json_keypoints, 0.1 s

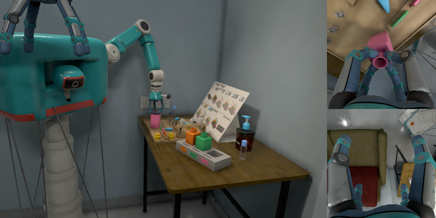R 513 -319 1216, 0 0 -100, 0 100 0, 126, tips 0 -73 123, 72 0 123, 0 72 123, -72 0 123. L 158 537 852, 0 1 -100, 70 -71 0, 20, tips 0 15 122, 18 0 122, 0 -19 123, -16 0 123. Base. Camera 895 -562 1222, -51 82 -26, 84 53 3
{"right": {"points": [512.6, -319.2, 1335.7, 512.5, -392.2, 1215.7, 512.6, -246.1, 1215.7], "thumb": [0.0, -72.6, 123.2], "index": [72.4, 0.0, 123.3], "middle": [0.0, 72.4, 123.3], "ring": [-72.4, 0.0, 123.3]}, "left": {"points": [157.5, 536.3, 972.5, 172.2, 522.5, 852.5, 143.9, 551.4, 852.5], "thumb": [0.0, 15.3, 122.4], "index": [18.1, 0.0, 122.5], "middle": [0.0, -18.6, 123.3], "ring": [-15.7, 0.0, 122.6]}, "base": [0.0, 0.0, 0.000]}

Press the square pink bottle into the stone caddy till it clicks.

{"right": {"points": [512.7, -319.2, 1335.6, 512.7, -392.2, 1215.6, 512.8, -246.1, 1215.6]}, "left": {"points": [157.2, 536.6, 989.3, 166.5, 528.0, 869.3, 148.8, 546.3, 869.3], "thumb": [0.0, -4.0, 111.3], "index": [-8.5, 0.0, 105.2], "middle": [0.0, 11.1, 104.5], "ring": [11.2, 0.0, 105.6]}, "base": [-0.2, 0.0, 0.000]}
